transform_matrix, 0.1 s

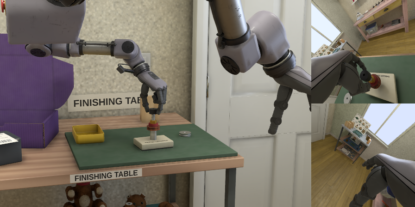R 487 -386 270, 0 0 -100, 100 0 0, 96, tips 15 -12 123, 26 105 124, 5 106 125, -16 106 122, -40 102 103. L 397 394 149, 2 0 -100, -66 75 -1, 21, tips 15 -21 124, 23 -71 126, 5 -44 74, -11 -40 66, -27 -37 59. Base. Camera -78 -1260 524, 27 94 -20, 96 -28 0
right matrix: 0.000 1.000 0.000 0.487 1.000 0.000 0.000 -0.386 0.000 0.000 -1.000 0.270; gripper: 0.096; thumb: 0.015 -0.012 0.123; index: 0.026 0.105 0.124; middle: 0.005 0.106 0.125; ring: -0.016 0.106 0.122; little: -0.040 0.102 0.103
left matrix: -0.747 -0.665 0.016 0.397 -0.665 0.747 -0.002 0.394 -0.011 -0.012 -1.000 0.149; gripper: 0.021; thumb: 0.015 -0.021 0.124; index: 0.023 -0.071 0.126; middle: 0.005 -0.044 0.074; ring: -0.011 -0.040 0.066; little: -0.027 -0.037 0.059
base: 0.000 0.000 0.000

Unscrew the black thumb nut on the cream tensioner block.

right matrix: 0.000 1.000 0.000 0.487 1.000 0.000 0.000 -0.386 0.000 0.000 -1.000 0.271
left matrix: -0.965 -0.261 0.010 0.398 -0.262 0.965 -0.016 0.391 -0.005 -0.018 -1.000 0.150; thumb: 0.014 -0.021 0.124; index: 0.022 -0.070 0.126; ring: -0.012 -0.040 0.065; little: -0.027 -0.038 0.059
